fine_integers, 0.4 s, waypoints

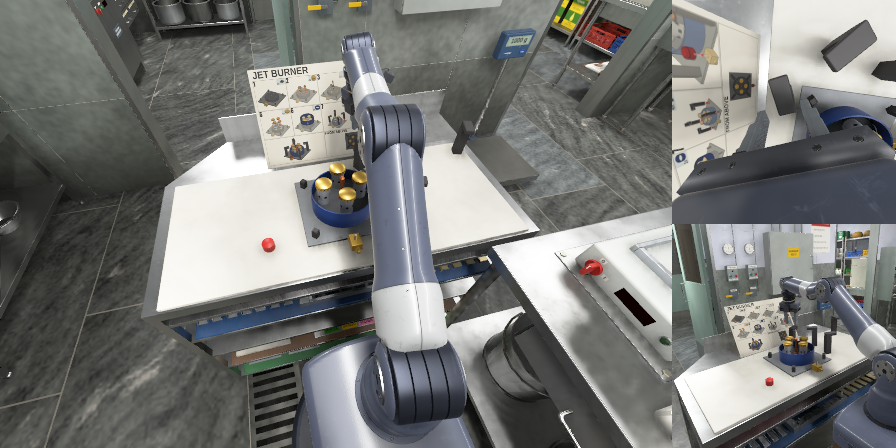R 715 -119 160, 6 -13 -99, -91 -41 0, 48. Base. Head -14 52. Camera 15 135 647, 60 -15 -79, -24 -97 0
71490,-11857,15965,25639,-16677,1861,4770,0,0,0,-2437,9086

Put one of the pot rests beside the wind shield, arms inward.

71376,-12212,10676,25638,-16699,1963,4770,0,0,-1,-2432,9081
